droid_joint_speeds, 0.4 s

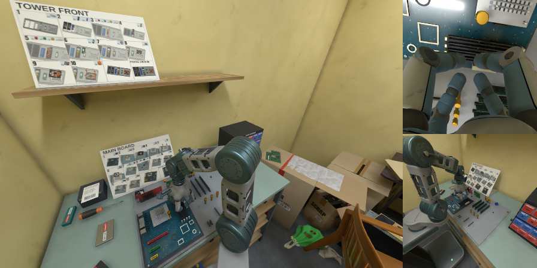R joints 44 -66 -1 129 0 52 58, 438 -7 104, 0 0 -100, 81 -58 0, 24, tips 0 -22 157, 21 0 157, 0 21 157, -22 0 157. Torso joints 590. Base. Camera 19 118 739, 76 -44 -48, -50 -87 0

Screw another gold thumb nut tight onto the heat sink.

[0.25, 0.01, -0.01, -0.01, 0.00, 0.01, -1.26, 0.83, 0.000, -0.005, 0.000, 0.004, 0.000, 0.000, 0.000, 0.005, 0.000, -0.007, 0.000, 0.000, 0.000, 0.000, 0.000, 0.000]
